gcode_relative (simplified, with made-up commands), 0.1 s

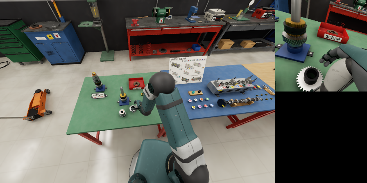R 415 355 49, -8 43 -90, 98 19 0, 79, tips 15 0 124, 21 94 126, 4 94 126. Base. Camera 12 196 841, 59 19 -79, 30 -95 0

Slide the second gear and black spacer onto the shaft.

G91 G1 X-0.8 Y2.8 Z-7.4 A-0.1 B0.0 C0.7 S71.4
M100 (thumb) 0.0 -4.4 -1.0
M100 (middle) 0.0 -1.6 0.0
